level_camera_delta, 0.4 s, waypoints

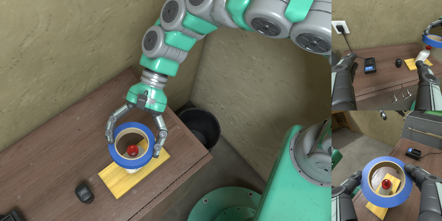R -46 715 230, -31 56 -77, -95 -9 31, 96, tips 0 -61 145, 12 45 147, -12 59 146. L -195 688 -61, -38 38 84, 91 0 41, 126, tips 0 75 145, 12 -74 147, -12 -74 147. Camera 939, 4 91 40, 100 -5 0

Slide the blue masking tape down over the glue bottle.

R500513501501500499487t500506501i500500500m500489501
